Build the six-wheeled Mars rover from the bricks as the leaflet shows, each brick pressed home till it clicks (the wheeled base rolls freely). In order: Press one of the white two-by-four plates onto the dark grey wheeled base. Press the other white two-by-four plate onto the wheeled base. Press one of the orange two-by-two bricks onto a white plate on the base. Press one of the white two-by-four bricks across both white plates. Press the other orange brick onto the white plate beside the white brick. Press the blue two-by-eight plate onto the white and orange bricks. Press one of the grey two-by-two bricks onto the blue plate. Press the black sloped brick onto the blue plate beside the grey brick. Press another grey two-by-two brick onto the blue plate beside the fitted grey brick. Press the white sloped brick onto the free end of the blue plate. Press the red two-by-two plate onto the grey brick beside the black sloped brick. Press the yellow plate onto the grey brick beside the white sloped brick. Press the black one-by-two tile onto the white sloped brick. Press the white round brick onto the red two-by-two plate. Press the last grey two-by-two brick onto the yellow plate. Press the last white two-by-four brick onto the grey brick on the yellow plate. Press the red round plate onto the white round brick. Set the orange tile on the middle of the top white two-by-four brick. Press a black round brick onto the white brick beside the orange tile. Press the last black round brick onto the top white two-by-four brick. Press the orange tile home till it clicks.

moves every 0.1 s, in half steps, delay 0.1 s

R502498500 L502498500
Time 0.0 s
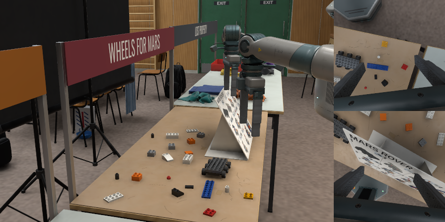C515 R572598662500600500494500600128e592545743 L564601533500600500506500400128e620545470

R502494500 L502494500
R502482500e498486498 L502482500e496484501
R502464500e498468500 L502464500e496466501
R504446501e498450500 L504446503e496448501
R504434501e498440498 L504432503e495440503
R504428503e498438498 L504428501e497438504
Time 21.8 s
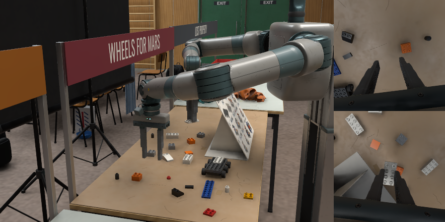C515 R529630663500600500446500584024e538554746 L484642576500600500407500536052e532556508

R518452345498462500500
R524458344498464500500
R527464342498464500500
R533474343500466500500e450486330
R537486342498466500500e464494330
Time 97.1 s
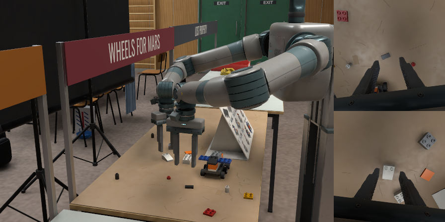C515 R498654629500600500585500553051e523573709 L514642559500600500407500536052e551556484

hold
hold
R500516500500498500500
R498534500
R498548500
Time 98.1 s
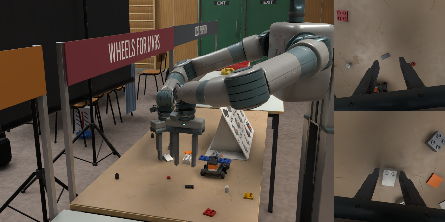C515 R498663628500600500584500554051e524578707 L514642559500600500407500536052e551556484

hold
R502498502
R502498502500500500460
R502498502500500500460
R502498502500500500460
R502498500500500500490
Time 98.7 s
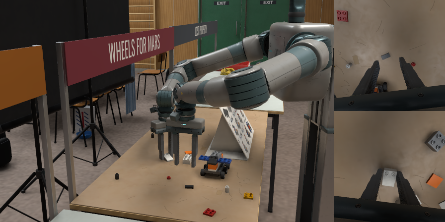C515 R498664628500600500584500554031e524578707 L514642559500600500407500536052e551556484

R505486497500498500490
R507466491500492500490
R516448476500476500500
R531440456500456500500
R542440442500440500500
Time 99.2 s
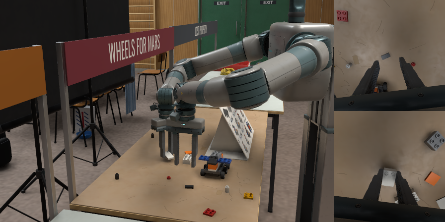C515 R499659627500600500582500558031e523576707 L514642559500600500407500536052e551556484

R550446439500430500500
R551452443500426500500
R552458450500424498500
R554462456500424498500
R553464462500424498500
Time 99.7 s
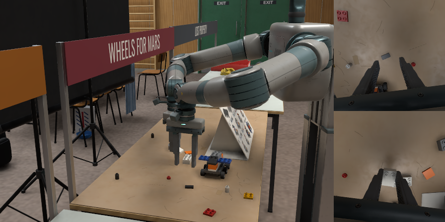C515 R508649615499600500545500590031e520569698 L514642559500600500407500536052e551556484

R554466464500424500500
R556466468500424500500
R559468471500424500500
R559468475500424500500
R562470477500424498500
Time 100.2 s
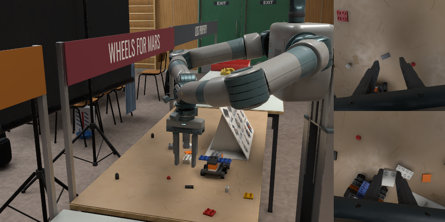C515 R519642607499600500490500599031e517563691 L514642559500600500407500536052e551556484

R566472482500424498500
R569472485500426498500
R573474487500426500500
R578476490500426500500
R585480497500426500500
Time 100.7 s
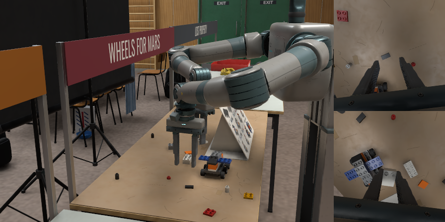C515 R533636603500600500439500579031e516558685 L514642559500600500407500536052e551556484

R589496502500430498500
R584518509500436498500
R565534510500452498500
R539540508500472500500
R517532505500488500500
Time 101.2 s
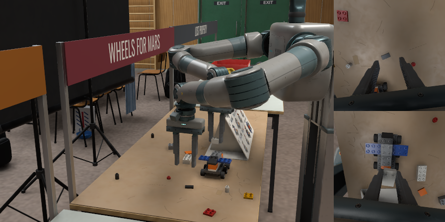C515 R550637603500600500409500541031e516558680 L514642559500600500407500536052e551556484

hold
hold
hold
hold
R502512502
R500524502
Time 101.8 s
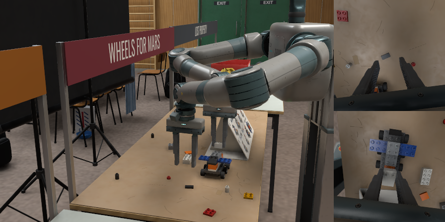C515 R552641603500600500407500536031e516561679 L514642559500600500407500536052e551556484

R498538500
R498540498
R498534498
R502524498
R504508499
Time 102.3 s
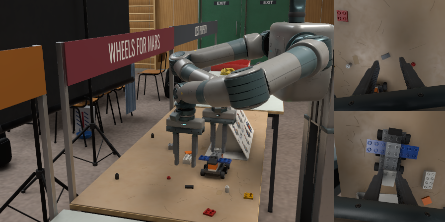C515 R551648603500600500407500536031e517566679 L514642559500600500407500536052e551556484

R508504499
hold
hold
R504508501
R502514502
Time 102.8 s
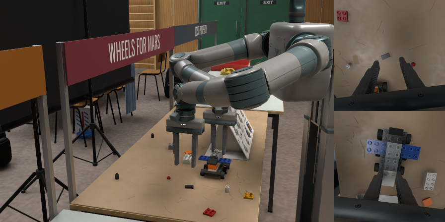C515 R551649602499600500407499536031e517566678 L514642559500600500407500536052e551556484

R502518502
R502518502
hold
hold
hold
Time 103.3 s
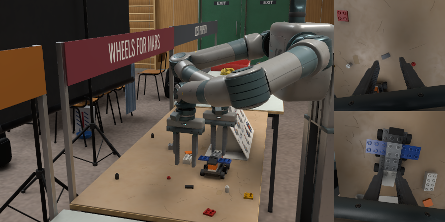C515 R551649602500600500407500536031e518567678 L515642559500600500407500536052e551556484

R501508504
R503502505500500500511
R501500504
hold
hold
